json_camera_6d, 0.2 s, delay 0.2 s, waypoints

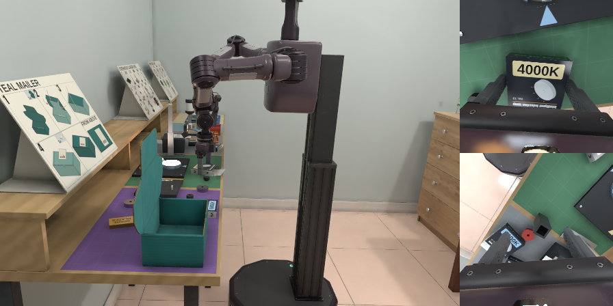R -113 -132 1721, -3 96 27, -72 16 -67, 89. L -109 65 1531, -3 96 27, 24 -26 93, 98. Base. Camera 504, 3 -96 -28
{"right": {"position": [-0.113, -0.132, 1.721], "rotation": [0.689, 0.217, -0.691, -0.724, 0.164, -0.670], "gripper": 0.089}, "left": {"position": [-0.109, 0.065, 1.531], "rotation": [-0.969, -0.095, 0.227, 0.244, -0.259, 0.935], "gripper": 0.098}, "base": [0.000, 0.000, 0.000]}

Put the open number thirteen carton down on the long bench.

{"right": {"position": [-0.115, -0.132, 1.719], "rotation": [0.686, 0.221, -0.694, -0.727, 0.162, -0.667], "gripper": 0.089}, "left": {"position": [-0.109, 0.064, 1.531], "rotation": [-0.969, -0.100, 0.224, 0.243, -0.261, 0.934], "gripper": 0.098}, "base": [0.000, 0.000, 0.000]}
